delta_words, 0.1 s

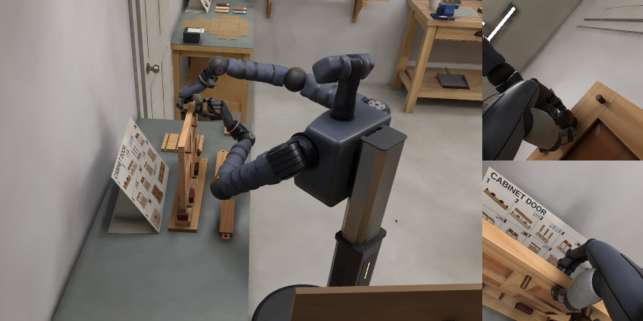R -156 909 1637, 0 100 0, -100 0 2, 18, tips 15 29 124, 24 61 125, 6 61 125, -10 43 56, -22 41 51. L -114 922 1711, -100 -8 2, -9 96 -28, 15, tips 15 -26 124, 15 -69 125, 6 -43 73, -10 -40 65, -22 -39 58. Base. Camera 1268, 3 56 82, 100 -5 0

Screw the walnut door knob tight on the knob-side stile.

R right 0 close 15t501512497i500496499m500494497r500499500l500500500 L right 1 tipnear 22 ccw 2 tipleft 1 close 15t501489497i501510497m500500497r500500497l501500498 B500500500
